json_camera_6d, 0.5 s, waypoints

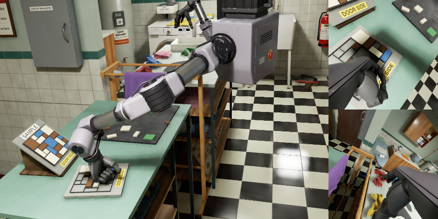R 121 -511 2164, 7 92 39, -80 -18 58, 96, tips 15 -12 123, 26 105 124, 5 106 125, -16 106 122, -40 102 103. L -170 249 1348, 84 50 21, 46 -47 -75, 0, tips 15 -40 109, 21 -50 110, 5 -43 69, -11 -41 61, -27 -38 56. Base. Camera 783, -7 -92 -39
{"right": {"position": [0.121, -0.511, 2.164], "rotation": [-0.601, 0.351, -0.719, -0.797, -0.185, 0.576], "gripper": 0.096, "thumb": [0.015, -0.012, 0.123], "index": [0.026, 0.105, 0.124], "middle": [0.005, 0.106, 0.125], "ring": [-0.016, 0.106, 0.122], "little": [-0.040, 0.102, 0.103]}, "left": {"position": [-0.170, 0.249, 1.348], "rotation": [0.279, -0.730, 0.624, 0.462, -0.468, -0.753], "gripper": 0.000, "thumb": [0.015, -0.040, 0.109], "index": [0.021, -0.050, 0.110], "middle": [0.005, -0.043, 0.069], "ring": [-0.011, -0.041, 0.061], "little": [-0.027, -0.038, 0.056]}, "base": [0.000, 0.000, 0.000]}

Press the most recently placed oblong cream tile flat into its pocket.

{"right": {"position": [0.121, -0.511, 2.164], "rotation": [-0.601, 0.350, -0.719, -0.796, -0.185, 0.576], "gripper": 0.096, "thumb": [0.015, -0.012, 0.123], "index": [0.026, 0.105, 0.124], "middle": [0.005, 0.106, 0.125], "ring": [-0.016, 0.106, 0.122], "little": [-0.040, 0.102, 0.103]}, "left": {"position": [-0.166, 0.249, 1.346], "rotation": [0.071, -0.593, 0.802, 0.450, -0.698, -0.556], "gripper": 0.000, "thumb": [0.016, -0.042, 0.107], "index": [0.021, -0.048, 0.108], "middle": [0.005, -0.043, 0.069], "ring": [-0.011, -0.041, 0.060], "little": [-0.027, -0.039, 0.055]}, "base": [0.000, 0.000, 0.000]}
